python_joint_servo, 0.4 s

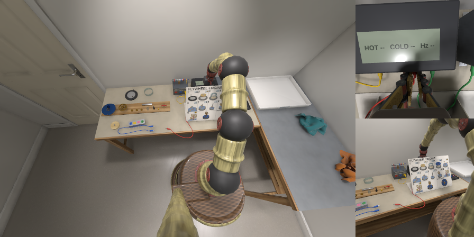R joints 11 46 22 65 0 46 -11, 741 -134 53, 1 0 -100, 0 -100 0, 10. Torso joints 255. Base. Camera 45 184 926, 45 -4 -89, -8 -100 0
arm.servo_j([0.187, 0.799, 0.387, 1.136, 0.002, 0.801, -0.188])
arm.gripper.move(0.010)
torso.move(0.255)
base.move(0.000, 0.000, 0.000)

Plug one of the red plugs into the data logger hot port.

arm.servo_j([0.187, 0.800, 0.386, 1.135, 0.002, 0.804, -0.188])
arm.gripper.move(0.026)
